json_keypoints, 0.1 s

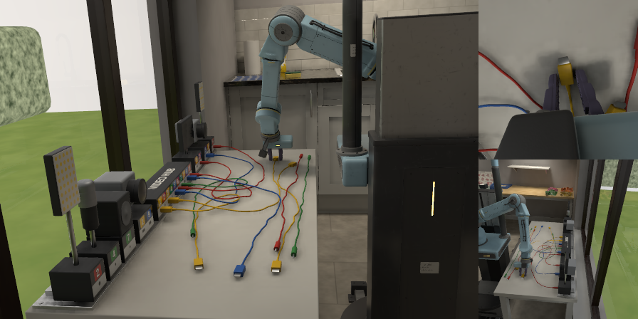R 289 443 15, 39 0 -92, -1 -100 -1, 25. Base. Camera -1399 292 469, 95 16 -26, 15 -99 -6
{"arm": {"points": [242.2, 443.0, 125.1, 289.6, 465.9, 14.9, 289.0, 420.5, 14.6]}, "base": [0.0, 0.0, 0.000]}

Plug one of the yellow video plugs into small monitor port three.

{"arm": {"points": [242.2, 442.9, 124.1, 289.5, 453.3, 13.8, 289.2, 433.0, 13.7]}}
